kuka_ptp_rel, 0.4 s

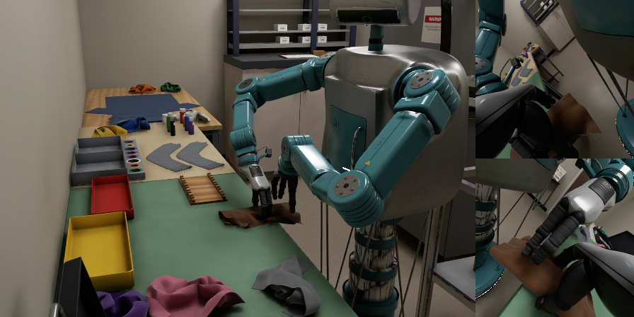R joints 71 48 -99 114 83 -38 -32, 340 -94 15, 0 2 -100, -4 100 2, 67, tips 16 6 124, 21 88 125, 4 88 125. L joints 55 21 -82 119 51 -64 3, 276 -59 50, 0 0 -100, -1 100 0, 92, tips 15 6 125, 21 -101 126, 4 -100 126. Torso joints 342. Base. Camera 764 1114 589, -27 -91 -31, -96 28 0

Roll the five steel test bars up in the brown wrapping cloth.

R: PTP_REL {A1 0.00, A2 0.01, A3 0.00, A4 -0.02, A5 0.04, A6 0.00, A7 -0.05}
R: GRIP(51.7)
L: PTP_REL {A1 -1.65, A2 -5.43, A3 -1.66, A4 -6.84, A5 -2.60, A6 1.83, A7 -0.62}
L: GRIP(93.3)
L: SET_middle({middle_x 0.0, middle_y -1.2, middle_z -0.1})
